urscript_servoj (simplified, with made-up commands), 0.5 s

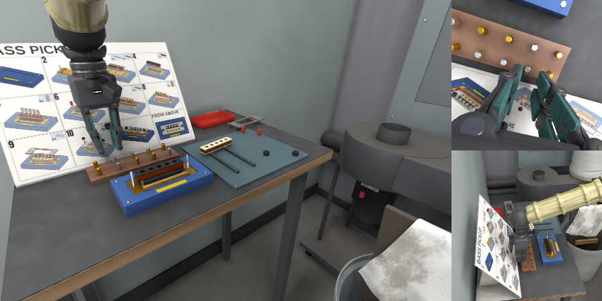R joints 122 -9 -26 60 28 -68 -4, 965 -282 58, 0 0 -100, 25 97 0, 24. Torso joints 497. Camera 455 -71 274, 55 -71 -44, -79 -62 1
servoj([2.1347, -0.1617, -0.4494, 1.0529, 0.4951, -1.1907, -0.0644])
rq_move(200)
set_torso([0.497])

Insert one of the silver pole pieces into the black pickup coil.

servoj([2.1225, -0.1581, -0.4438, 1.0658, 0.4956, -1.1646, -0.0705])
rq_move(222)
